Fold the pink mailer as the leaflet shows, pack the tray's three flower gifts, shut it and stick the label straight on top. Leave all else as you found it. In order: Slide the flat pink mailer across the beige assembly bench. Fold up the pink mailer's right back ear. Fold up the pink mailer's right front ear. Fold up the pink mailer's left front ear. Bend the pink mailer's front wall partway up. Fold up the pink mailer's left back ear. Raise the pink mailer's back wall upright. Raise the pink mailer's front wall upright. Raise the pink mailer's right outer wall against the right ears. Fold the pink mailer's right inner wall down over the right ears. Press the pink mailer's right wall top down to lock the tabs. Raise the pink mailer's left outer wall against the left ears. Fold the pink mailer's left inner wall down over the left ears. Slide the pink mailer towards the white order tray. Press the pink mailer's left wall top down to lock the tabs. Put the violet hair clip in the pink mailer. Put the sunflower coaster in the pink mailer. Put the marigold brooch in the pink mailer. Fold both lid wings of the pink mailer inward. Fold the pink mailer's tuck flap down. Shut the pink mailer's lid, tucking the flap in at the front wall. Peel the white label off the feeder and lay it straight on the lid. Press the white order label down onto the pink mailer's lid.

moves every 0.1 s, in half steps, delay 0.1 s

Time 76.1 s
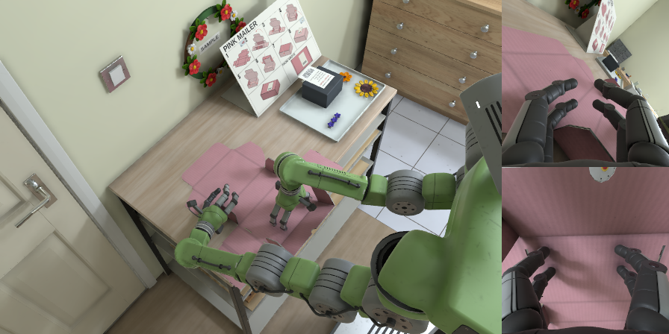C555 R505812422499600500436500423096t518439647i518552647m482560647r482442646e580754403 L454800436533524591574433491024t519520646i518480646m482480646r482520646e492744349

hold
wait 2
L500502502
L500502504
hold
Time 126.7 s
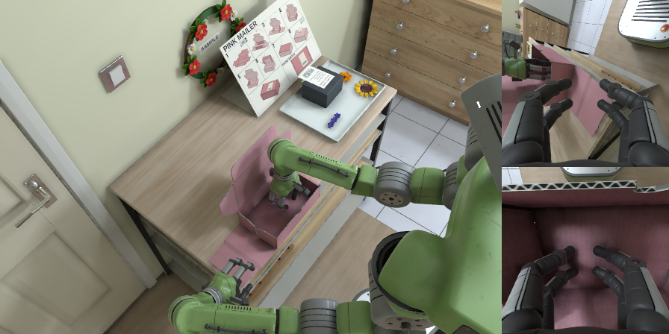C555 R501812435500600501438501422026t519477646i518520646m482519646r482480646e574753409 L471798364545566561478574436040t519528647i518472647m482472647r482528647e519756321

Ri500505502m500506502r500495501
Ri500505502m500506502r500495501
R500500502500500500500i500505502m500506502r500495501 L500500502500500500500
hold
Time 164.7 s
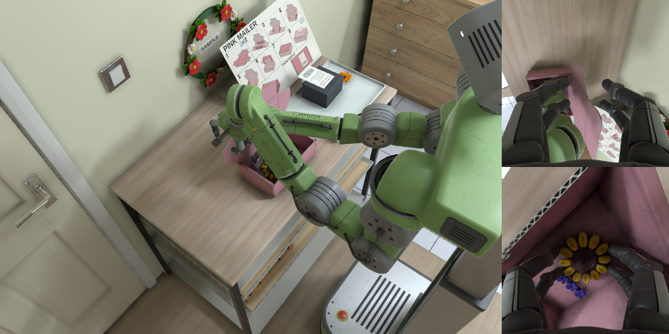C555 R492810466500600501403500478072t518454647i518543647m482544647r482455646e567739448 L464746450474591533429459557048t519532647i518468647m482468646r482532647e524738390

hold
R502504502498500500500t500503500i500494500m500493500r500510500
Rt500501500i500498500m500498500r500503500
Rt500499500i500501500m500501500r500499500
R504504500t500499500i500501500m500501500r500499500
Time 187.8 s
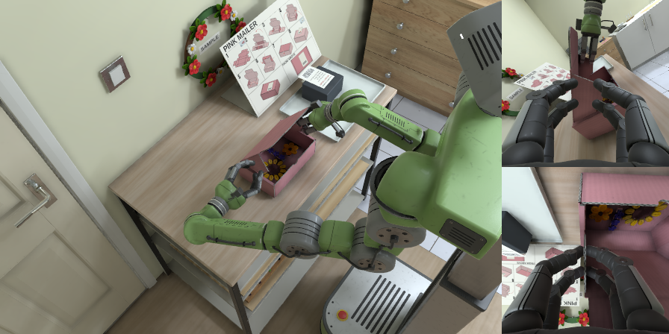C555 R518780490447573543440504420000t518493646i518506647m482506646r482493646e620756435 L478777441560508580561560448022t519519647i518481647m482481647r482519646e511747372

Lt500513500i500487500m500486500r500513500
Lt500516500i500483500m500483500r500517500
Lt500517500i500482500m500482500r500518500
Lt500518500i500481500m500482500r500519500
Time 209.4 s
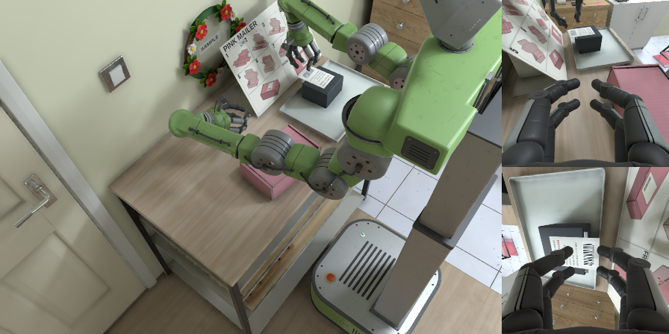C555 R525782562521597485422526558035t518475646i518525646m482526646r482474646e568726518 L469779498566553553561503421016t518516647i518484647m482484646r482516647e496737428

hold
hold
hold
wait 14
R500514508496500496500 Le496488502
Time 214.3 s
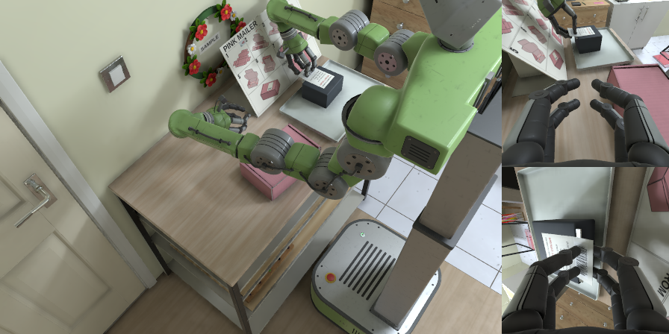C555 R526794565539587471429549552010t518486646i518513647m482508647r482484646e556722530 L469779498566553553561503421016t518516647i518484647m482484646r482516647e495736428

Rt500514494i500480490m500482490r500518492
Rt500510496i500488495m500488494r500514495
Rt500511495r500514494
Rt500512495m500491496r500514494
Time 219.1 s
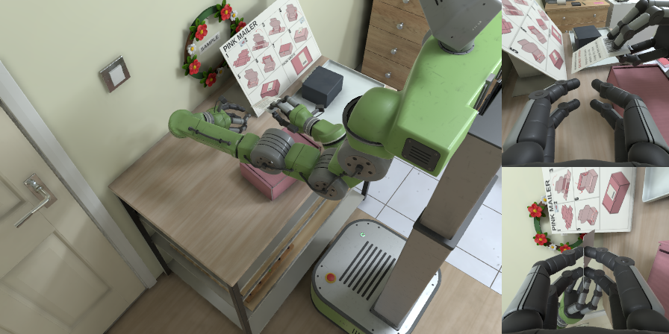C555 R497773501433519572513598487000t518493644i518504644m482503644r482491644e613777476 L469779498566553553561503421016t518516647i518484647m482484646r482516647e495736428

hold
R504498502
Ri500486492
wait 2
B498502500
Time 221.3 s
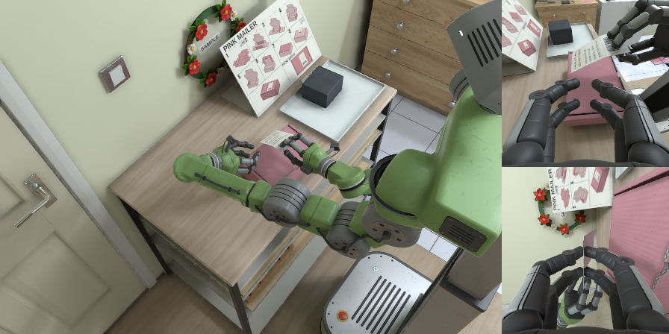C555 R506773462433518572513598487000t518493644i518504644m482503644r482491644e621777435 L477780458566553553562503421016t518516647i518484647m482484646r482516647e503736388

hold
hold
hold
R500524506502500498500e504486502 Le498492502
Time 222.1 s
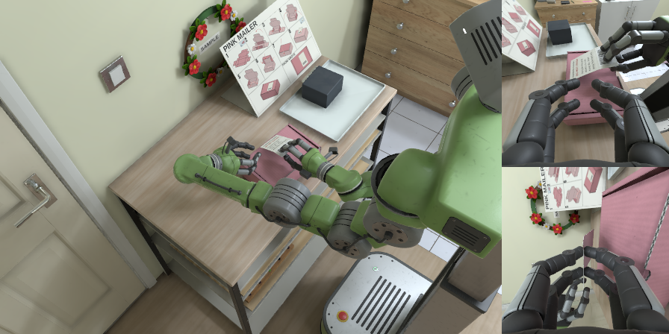C555 R505782464433521571517598487000t518493644i518504644m482503644r482491644e622776435 L477780457566553553562503421016t518516647i518484647m482484646r482516647e503735387

R502518500481500481500 L504498506
R504512498477500477500 L522504531500506500500e503512520
R504510496475500475500 L541510558500512500500e504514538
R504508498473500475500 L550512569498512500500
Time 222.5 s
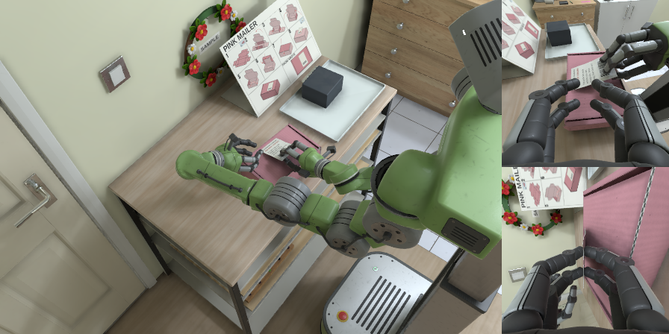C555 R505788463438541566531591473000t518493644i518504644m482503644r482491644e620775435 L480780462568553551559503419016t518516647i518484647m482484646r482516647e503736389

R502506500473500475500 L550512569498512502500
R500506502473500475500 L541526554500510502500
R500502500475500477500 L528538535
R500498498485500485500 L515538517
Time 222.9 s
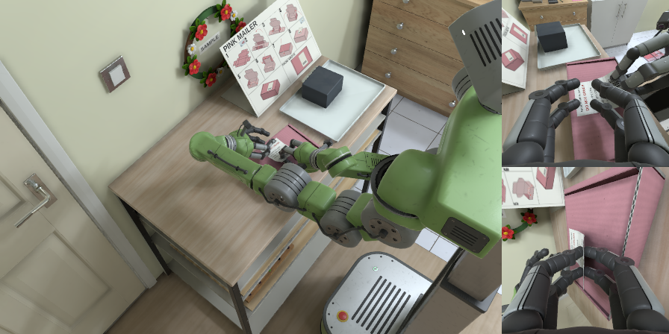C555 R505790464447564556547577456000t518493644i518504644m482503644r482491644e613774434 L489785475572554545552502415016t518516647i518484647m482484646r482516647e504736399

L506528506
L504514500
hold
hold
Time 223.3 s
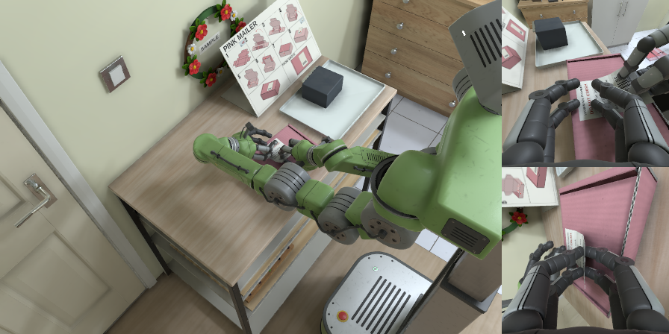C555 R505790463450569553550573453000t518492644i518504644m482503645r482491644e609773434 L490790477571553546552503415016t518516647i518484647m482484646r482516646e504738401

hold
Rt500504498i500492496m500495498r500506498
Rt500499500i500499500m500499500r500500501
Ri500501500m500501500r500499500
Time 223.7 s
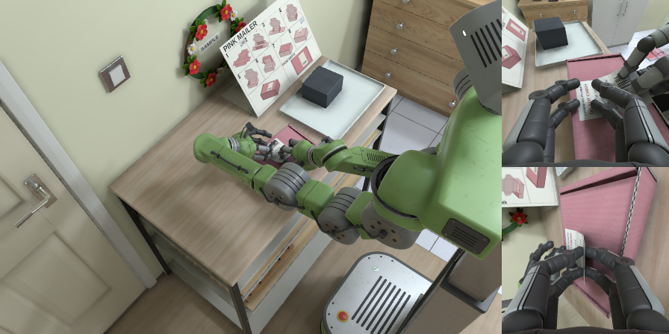C555 R505790463450569553550573453000t518492644i518504644m482503645r482490644e609773434 L490790477571553546553503415016t518516647i518484647m482484646r482517646e504738401

Rt500499500i500502500m500502500r500499500
R502500500t500498500i500503500m500502500r500498499 Lr500499501
Rt500497500i500503500m500503500r500497500
Rt500498500i500503500
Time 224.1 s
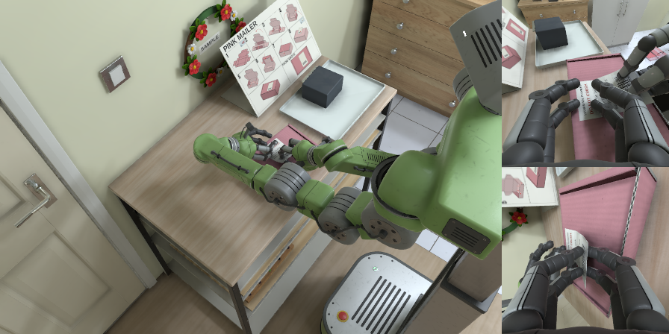C555 R505790463450569553550573453001t518490644i518507644m482505645r482488644e609773434 L490790477571554546553503415016t518516647i518484647m482484646r482516646e504738401

Rr500499500
Rt500501500r500502500
hold
hold
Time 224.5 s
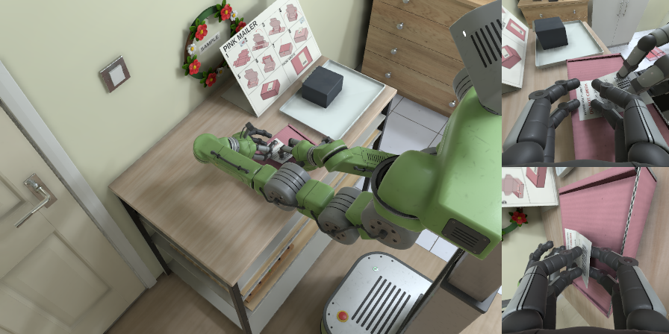C555 R505790463450569553550573453004t518489644i518509645m482507645r482488645e609773434 L490790477571554546553502415016t518516647i518484647m482484646r482516647e504738401

R504498498i500500499 Lr500498500
hold
Rr500501500
R510498493
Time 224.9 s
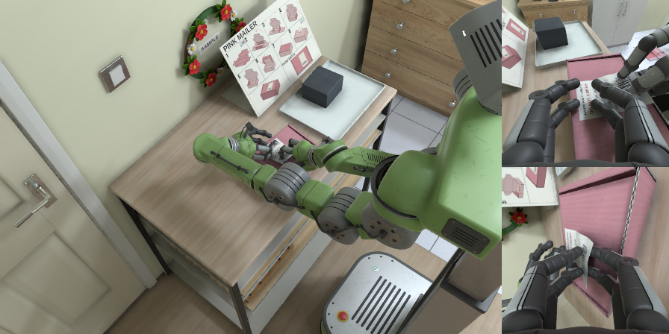C555 R505790463450569553550573453004t518489644i518509644m482507645r482489644e610773434 L490790477571553546553502415016t518516647i518484647m482484646r482517647e504738401

R519498483
R527496475i500499499
R529494472
R531496472 Lr500490498
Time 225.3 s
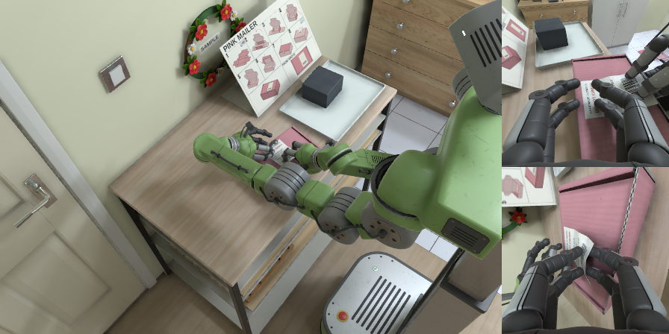C555 R509790460450568553550573453004t518489644i518509645m482507645r482489645e612773434 L490789477571553546553502415016t518516647i518484647m482484646r482524649e504738401

R531496472i500498498 Lr500486497
R523496477t500499500i500502500m500502499r500499500 Lr500485496
Rt500497501i500505502m500507501r500497501 Lr500485495
R500500500t500496501i500506502m500507501r500496501 Lr500485495
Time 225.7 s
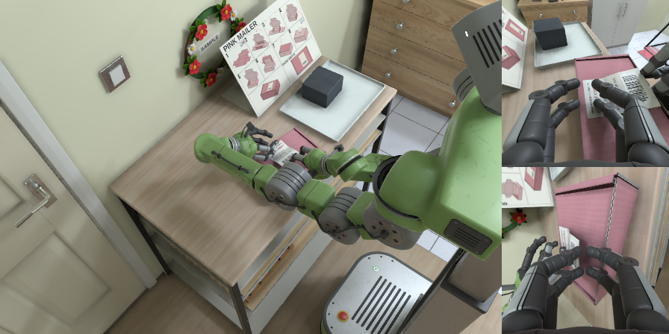C555 R514789454450568553550573453004t518489645i518509644m482508645r482489645e616773434 L491789476571553545553502415016t518516647i518484647m482484646r482521648e504738401

R498500502t500496502i500505502m500506501r500496502
Ri500504501 Lr500487496
Rr500498501
hold
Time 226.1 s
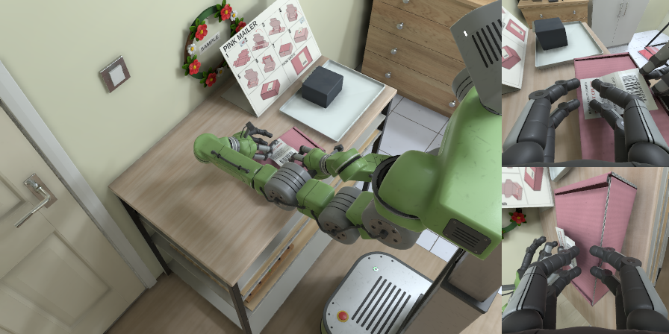C555 R514789455450569553550573453014t518484647i518515646m482515646r482485646e616773434 L491789477571553546553502415016t518516647i518484647m482484646r482514646e504738401

R498502498
Lr500493498
Rm500501501
Lr500494498
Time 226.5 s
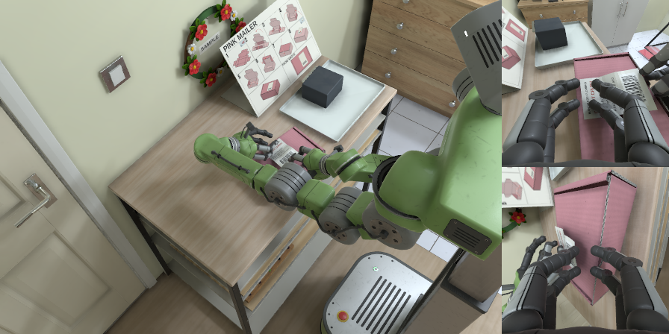C555 R513790454450568553550573453015t518484647i518516646m482515646r482484647e616773434 L491790477571553546553502415016t518516647i518484647m482484646r482514646e504738401

hold
R502498500m500501500 Lr500495498
R504488498m500501500 Lr500495499
R508478494
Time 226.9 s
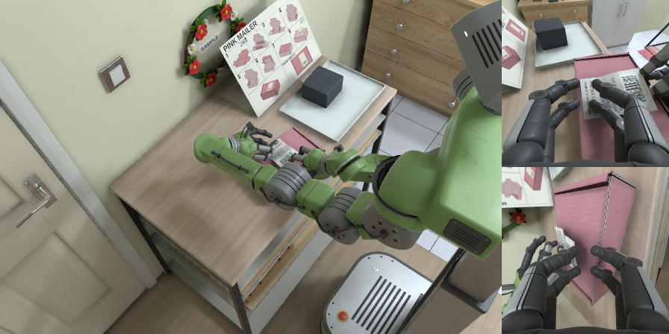C555 R514789454450569553550573453015t518484647i518516646m482516647r482484647e616773434 L491790477571553546553502415016t518516647i518484647m482484646r482514646e504738401

R511468487 Lr500496499
R513464485
R510476491
Lr500495499
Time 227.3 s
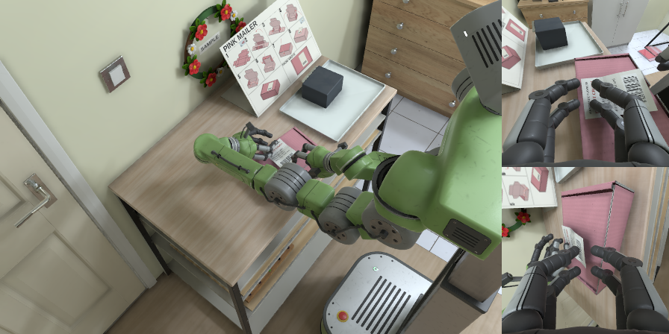C555 R516782452450568553550573453015t518484647i518516646m482516647r482484647e616772434 L491790477571553546553502415016t518516647i518484647m482484646r482515646e504738401

hold
Lr500495499
hold
R500500500
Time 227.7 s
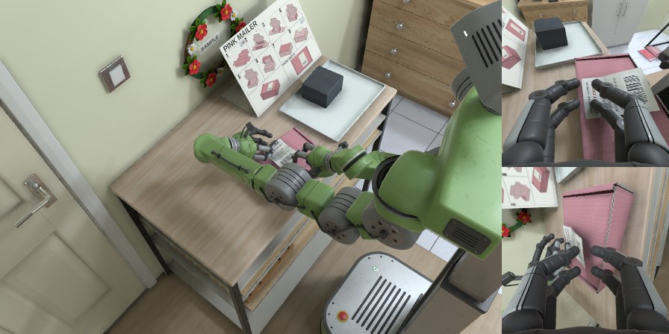C555 R516782452450569553550573453015t518484647i518516646m482516647r482484647e616771434 L490790477571553546553502415016t518516647i518484647m482484646r482516647e504738401

hold
hold
L500502496
L500498494
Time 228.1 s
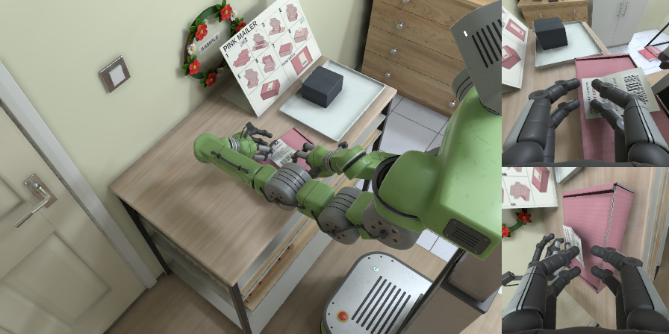C555 R516782452450569553550573453015t518484647i518516646m482516647r482484647e616771434 L490790476571553545553502415016t518516647i518484647m482484646r482516647e504738401

L500490494r500496499
L500482492r500499500
L499474488r500503501
L501472484r500504501
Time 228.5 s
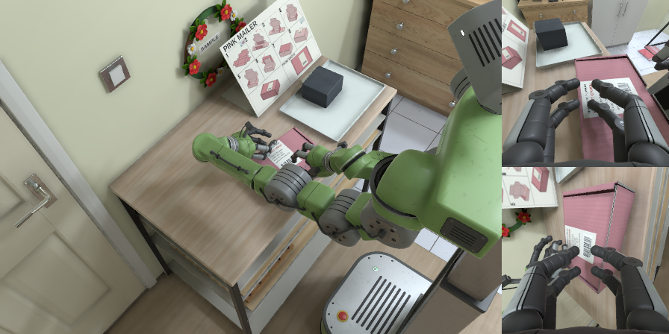C555 R516782452450569553550573453015t518484647i518516646m482516647r482484647e616772434 L490787475571554545553502415016t518516647i518484647m482484646r482511646e505738400

L499482490r500504501
hold
hold
L502498500
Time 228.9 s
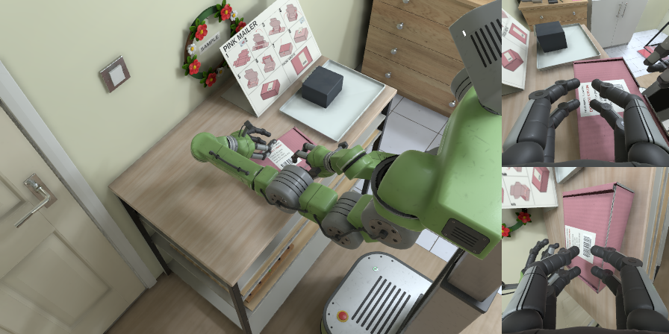C555 R516782452450569553550573453015t518484647i518516646m482516647r482484647e616771434 L489785474571554546553503415016t518516647i518484647m482484646r482515647e505737399

hold
R496498504498500498500e496486500 L501500490e498490496
R472498530487504491500e496488500 L496504462500494500500e511508471
R445496555477508485500 L493508438500488500500
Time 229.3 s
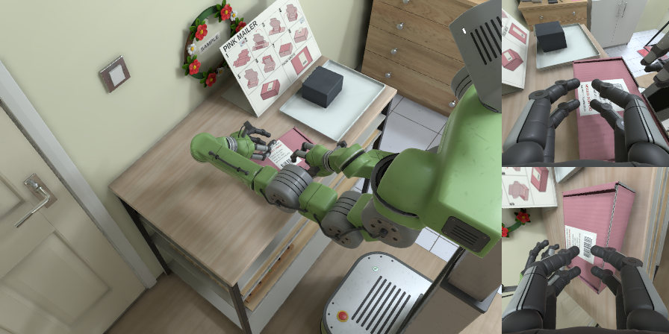C555 R515782453451570552551571451015t518484647i518516646m482516647r482484647e615770434 L489784472571554546553503415016t518516647i518484647m482484646r482515647e505736398

R433496566475510479500 L495516434502486500500
R433494568477510481500 L493518446502490500500
R438504569483508489500 L498522468
R443516567490504495500 L501524484
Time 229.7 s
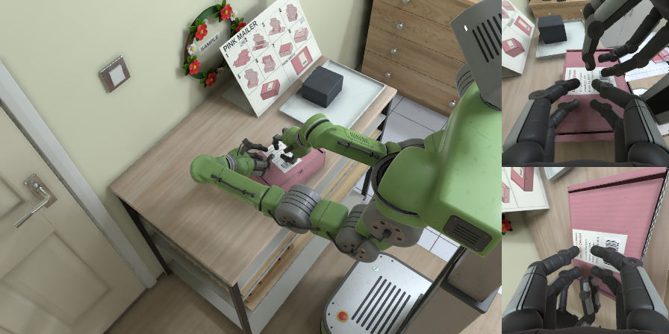C555 R501782467465584541555554437015t518484647i518516646m482516647r482484647e595764436 L487788460566553553560504420016t518516647i518484647m482484646r482516647e510743388

R455528558 L504514496500500500500
R466532546 L506506498
R481530525
R494526508
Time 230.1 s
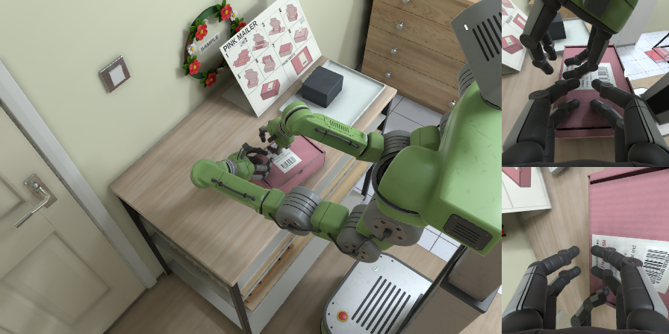C555 R491789479467586539555551434015t518484647i518516646m482516647r482484647e584760441 L487790459566553553561504420016t518516647i518484647m482484647r482515646e511744386

R508516492
R515506483
R513502487i500501501 Lr500501501
Lm500501500
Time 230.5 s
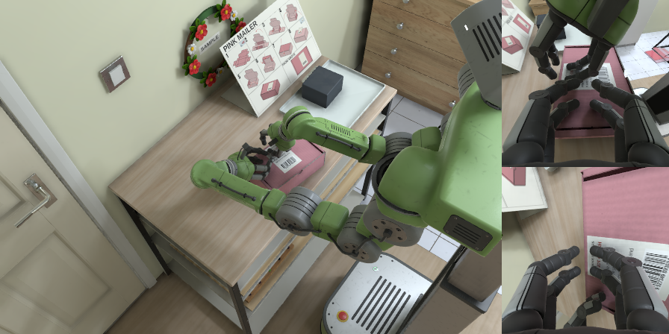C555 R493791477467586539555551435014t518484647i518515646m482515646r482484647e586762441 L487790459566553553560504420016t518516647i518484647m482483647r482515646e511744386

Ri500502501 Lr500502501
Rm500502501
R504502496i500503501
R515504483m500503501e510512493
R526506471i500504501 Lm500501500r500502501
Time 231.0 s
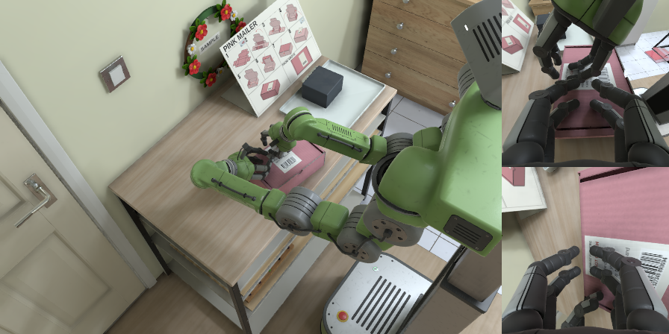C555 R493791476467586539555552434014t518484647i518514646m482514646r482484647e586762440 L487790459566553553560504420016t518516647i518484647m482484647r482515646e511744386

R532506462 Lr500502501
R534504462i500505502m500505502 Lm500501500
R534504462i500506502 Lr500503501
R534506462
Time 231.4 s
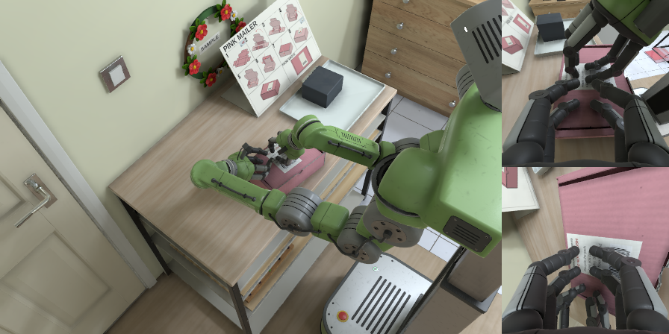C555 R500792469466586539555552435014t518484647i518514646m482514646r482484647e592765438 L487790459566553553560504420016t518516647i518484647m482484647r482515646e511744386

R536506460i500506502m500505501
R534500464 L502500498
R525478475i500507502m500506501 L498478494
R515460483m500505501 L491460490
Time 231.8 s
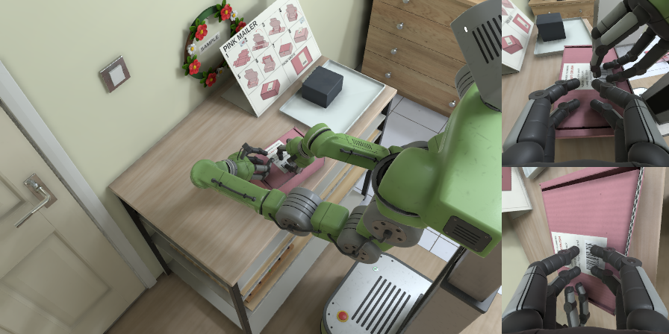C555 R506792461466586539555552435016t518484647i518517647m482517647r482484647e599766435 L487790458566553553560503420016t518516647i518484647m482484647r482517647e511744386

R506466492i500500499m500499500 L494468494r500499500
Ri500497499m500497500
Ri500496499 L504498500m500499500
Rm500498499
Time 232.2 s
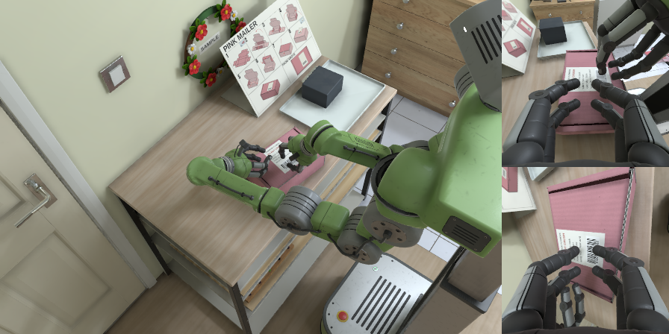C555 R507786459467586539555552434018t518484647i518518647m482518647r482484647e599765435 L485785458566553553560504420016t518516647i518484647m482485647r482517647e510742386

R504500500
hold
L504498498
L506498498
hold
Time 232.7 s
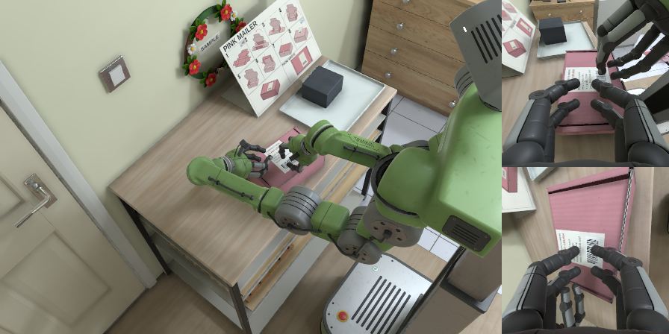C555 R507786459467586539555551434016t518484647i518516647m482516646r482484647e599765435 L486785457566553553560503420016t518516647i518484647m482484647r482517647e510742386

hold
R504494500t500499500r500499500 L498496496
R520472493502500502500t500494500i500506500m500506500r500494500 L477484477500500498500t500505500i500494500m500494500r500505500
R535450486504500504500t500488500i500511500m500512500r500488500 L456468456502500496500t500511500i500489500m500489500r500511500
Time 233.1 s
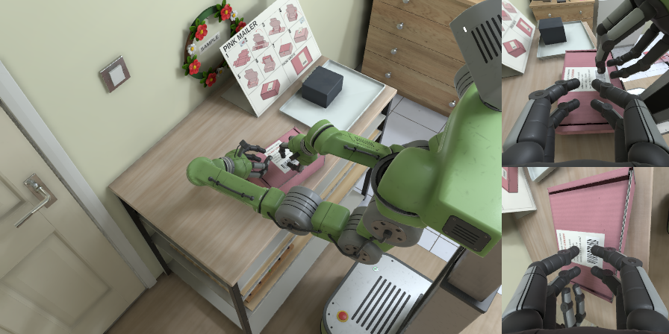C555 R508785459467586539555552435017t518484647i518516647m482516646r482484647e599765435 L485784456567553552560503420016t518516647i518484647m482484647r482517647e510742385

R546442490506500506500t500484500i500516500m500516500r500484500 L447460445504500496500t500516500i500484500m500484500r500516500
R552444499506502504500t500483500i500518500m500518500r500482500 L445460443t500517500i500482500m500482500r500518500e455468482
R557454515504502504500t500483500i500519500m500518500r500481500 L445460443502500498500t500517500i500481500m500482500r500518500e453472482
R560462529504500502500t500485500i500517500m500517500r500483500 L449464449502500498500t500516500i500483500m500483500r500517500e455470484
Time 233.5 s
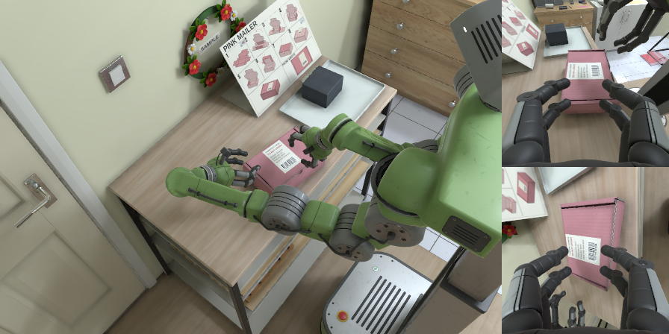C555 R518773458464583543553556437053t518465647i518534647m482534646r482466647e605763434 L472776445568550554561503421052t518535647i518466647m482466647r482534647e502734382

R562466535504500502500t500490500 L470478470502500498500e470480492
R560468531 L491490490r500506499
R537480518
R514492507502502500500
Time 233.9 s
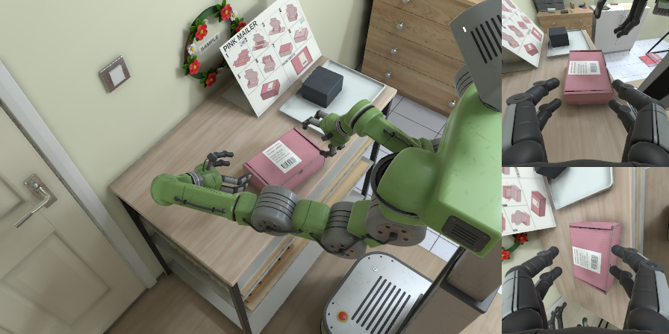C555 R530767464462581544552558438079t518453647i518547647m482548646r482453647e614763435 L466772439569548555561503421079t518548647i518453647m482453647r482547647e496730380

hold
L502500500
hold
hold
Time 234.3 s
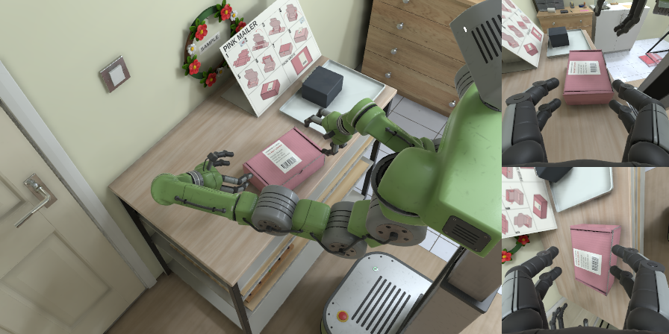C555 R530766465463581545552558438079t518452647i518548647m482548646r482452647e615763435 L466772439568548554561503421079t518548647i518453647m482452647r482548646e496730380

hold
R506500500
hold
hold
R502498500
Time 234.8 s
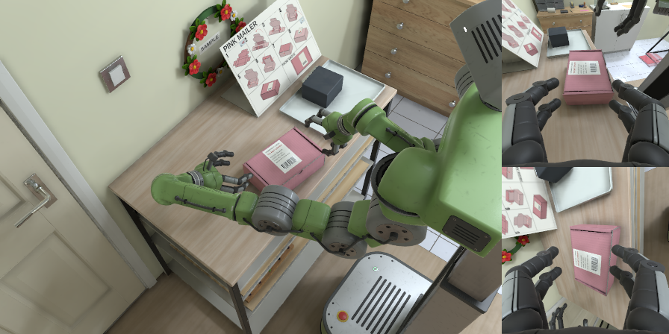C555 R531766465463581545552558438079t518452647i518548647m482548646r482452647e615763435 L467772439568549554561503421079t518548647i518453647m482452647r482548646e496730380

hold
hold
hold
hold
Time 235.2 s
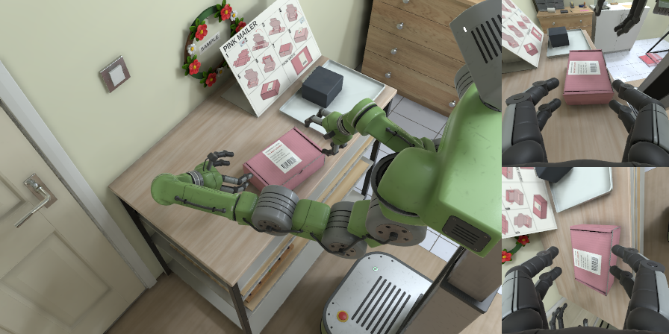C555 R531766465463581545552558438079t518452647i518548647m482548646r482452647e615763435 L467772439568548554561503421079t518548647i518453647m482452647r482548646e496730380

hold
hold
hold
hold
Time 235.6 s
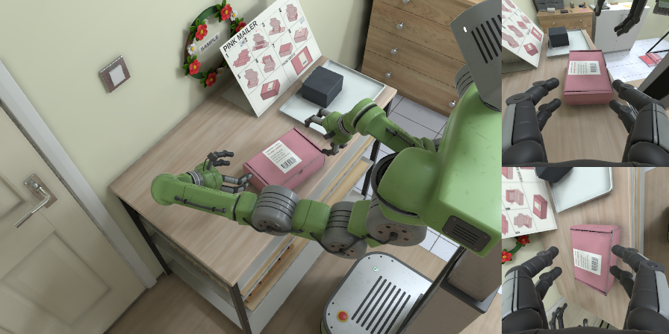C555 R531766465463581545552559438079t518452647i518548647m482548646r482452647e615763435 L467772439568549554561503421079t518548647i518453647m482452647r482548646e496730380

done
